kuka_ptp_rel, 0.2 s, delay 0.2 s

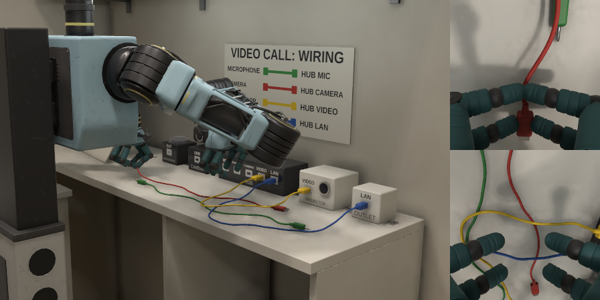R joints 54 34 -67 120 57 -102 66, 404 -82 928, 15 2 -99, 98 14 15, 35, tips 19 -26 110, 19 26 110, -19 25 110, -19 -25 110. L joints 34 76 -52 127 70 -83 51, 360 293 882, 1 0 -100, -100 -6 -1, 0, tips 19 4 108, 19 -7 108, -19 -13 108, -19 13 107. Torso joints 723. Base. Camera -564 -1172 1297, 65 73 -20, 75 -66 0

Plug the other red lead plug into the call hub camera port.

R: PTP_REL {A1 1.39, A2 -5.38, A3 -1.44, A4 -5.16, A5 1.10, A6 -0.15, A7 1.16}
R: GRIP(35.1)
L: PTP_REL {A1 -1.00, A2 7.28, A3 -1.35, A4 -2.80, A5 5.30, A6 6.19, A7 -8.75}
SET_torso({t1 -1.3})
